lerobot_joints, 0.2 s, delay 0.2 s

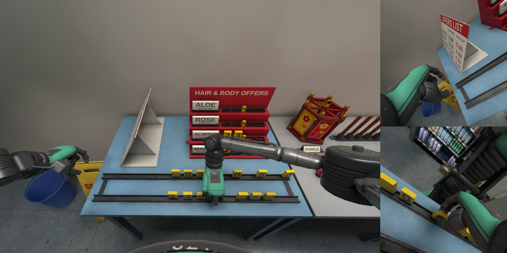R joints 55 28 -90 81 91 -91 -126, 310 -97 56, 1 0 -100, -100 1 -1, 10, tips 15 33 124, 23 59 126, 6 59 125, -10 40 66, -21 39 59. L joints 58 102 -91 128 39 -33 55, 346 378 186, 0 0 -100, -100 0 0, 5, tips 15 -39 124, 21 -82 125, 6 -37 72, -10 -40 66, -22 -39 60. Torso joints 427. Base. Head 0 46. Camera 82 0 668, 69 0 -72, 0 -100 0
{"right_j1.pos": 55.2, "right_j2.pos": 27.6, "right_j3.pos": -89.9, "right_j4.pos": 81.3, "right_j5.pos": 91.5, "right_j6.pos": -90.8, "right_j7.pos": -125.8, "right_grip.pos": 11, "right_thumb_x.pos": 15.4, "right_thumb_y.pos": 33.4, "right_thumb_z.pos": 124.2, "right_index_x.pos": 23.4, "right_index_y.pos": 58.9, "right_index_z.pos": 125.5, "right_middle_x.pos": 6.2, "right_middle_y.pos": 58.6, "right_middle_z.pos": 125.3, "right_ring_x.pos": -10.4, "right_ring_y.pos": 40.1, "right_ring_z.pos": 65.7, "right_little_x.pos": -21.0, "right_little_y.pos": 39.3, "right_little_z.pos": 59.4, "left_j1.pos": 58.2, "left_j2.pos": 101.7, "left_j3.pos": -91.1, "left_j4.pos": 128.3, "left_j5.pos": 39.4, "left_j6.pos": -32.9, "left_j7.pos": 55.0, "left_grip.pos": 6, "left_thumb_x.pos": 14.9, "left_thumb_y.pos": -38.6, "left_thumb_z.pos": 124.4, "left_index_x.pos": 20.9, "left_index_y.pos": -81.5, "left_index_z.pos": 125.5, "left_middle_x.pos": 5.6, "left_middle_y.pos": -36.5, "left_middle_z.pos": 72.3, "left_ring_x.pos": -9.8, "left_ring_y.pos": -40.3, "left_ring_z.pos": 66.1, "left_little_x.pos": -21.6, "left_little_y.pos": -39.0, "left_little_z.pos": 59.8, "t1.pos": 427.5, "forward.pos": 0.0, "left.pos": 0.0, "turn_left.pos": 0.0, "pan.pos": 0.0, "tilt.pos": 45.8}

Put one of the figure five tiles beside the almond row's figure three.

{"right_j1.pos": 56.2, "right_j2.pos": 29.1, "right_j3.pos": -88.9, "right_j4.pos": 84.3, "right_j5.pos": 92.4, "right_j6.pos": -92.0, "right_j7.pos": -123.8, "right_grip.pos": 0, "right_thumb_x.pos": 17.2, "right_thumb_y.pos": 55.0, "right_thumb_z.pos": 116.0, "right_index_x.pos": 21.9, "right_index_y.pos": 48.3, "right_index_z.pos": 121.4, "right_middle_x.pos": 5.3, "right_middle_y.pos": 48.2, "right_middle_z.pos": 120.3, "right_ring_x.pos": -10.1, "right_ring_y.pos": 40.1, "right_ring_z.pos": 61.9, "right_little_x.pos": -21.0, "right_little_y.pos": 39.3, "right_little_z.pos": 56.5, "left_j1.pos": 58.2, "left_j2.pos": 101.7, "left_j3.pos": -91.1, "left_j4.pos": 128.3, "left_j5.pos": 39.3, "left_j6.pos": -32.9, "left_j7.pos": 55.0, "left_grip.pos": 5, "left_thumb_x.pos": 14.8, "left_thumb_y.pos": -39.3, "left_thumb_z.pos": 123.6, "left_index_x.pos": 21.2, "left_index_y.pos": -82.0, "left_index_z.pos": 125.6, "left_middle_x.pos": 5.6, "left_middle_y.pos": -36.6, "left_middle_z.pos": 72.3, "left_ring_x.pos": -9.9, "left_ring_y.pos": -40.9, "left_ring_z.pos": 65.3, "left_little_x.pos": -21.4, "left_little_y.pos": -39.0, "left_little_z.pos": 59.9, "t1.pos": 427.5, "forward.pos": 0.0, "left.pos": 0.0, "turn_left.pos": 0.0, "pan.pos": 0.0, "tilt.pos": 45.8}
